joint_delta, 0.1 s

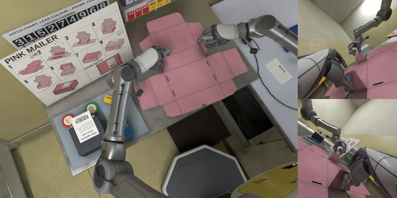R joints 28 36 -30 88 110 -45 -68, 643 -100 60, 19 60 -78, 24 74 63, 16, tips 17 31 121, 17 79 124, 7 47 80, -11 44 71. L joints 27 31 -27 88 103 -47 -66, 644 76 61, 19 -60 -77, -23 74 -63, 16, tips 17 -31 121, 17 -78 124, 7 -47 80, -11 -43 71. Torso joints 883. Base. Camera 260 298 975, 26 -10 -96, -37 -93 0

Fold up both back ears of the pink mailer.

R505481481499492524502505t499495502i500500500m500500500r500500501 L503478484499481521506505t499506502i500500500m500500500r500500500 B500500500
